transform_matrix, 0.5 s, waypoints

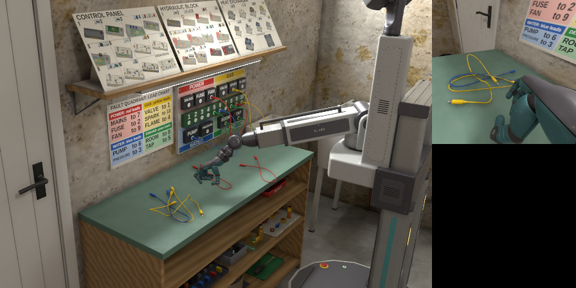R 595 413 74, -18 38 -91, 93 38 -2, 20, tips 17 21 106, 17 75 105, 6 36 87, -9 32 78, -18 32 70. Base. Camera -425 2015 1027, 48 -79 -37, -85 -53 2
matrix: -0.332 0.926 -0.178 0.595 0.843 0.376 0.384 0.413 0.423 -0.022 -0.906 0.074; gripper: 0.020; thumb: 0.017 0.021 0.106; index: 0.017 0.075 0.105; middle: 0.006 0.036 0.087; ring: -0.009 0.032 0.078; little: -0.018 0.032 0.070
base: 0.000 0.000 0.000

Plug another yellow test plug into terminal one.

matrix: -0.526 0.784 -0.331 0.567 0.690 0.620 0.372 0.505 0.497 -0.033 -0.867 0.036; middle: 0.006 0.037 0.087
